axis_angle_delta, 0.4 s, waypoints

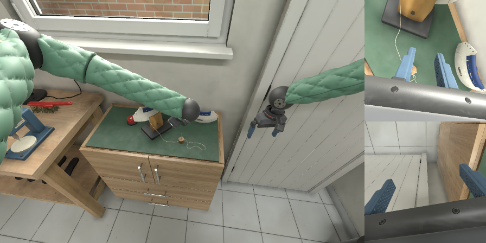R 589 -420 165, 0 0 -100, 0 100 0, 110. L 706 -21 182, 59 24 -77, 63 -74 25, 34. Base. Camera 146 -12 725, 71 -6 -70, -9 -100 0

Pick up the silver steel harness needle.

right position: 0.0 0.0 0.0; rotation: -0.85 -0.53 0.03 0.1
left position: -4.0 -4.0 -5.7; rotation: 0.67 -0.20 -0.71 28.9
base: 0.0 0.0 0.0
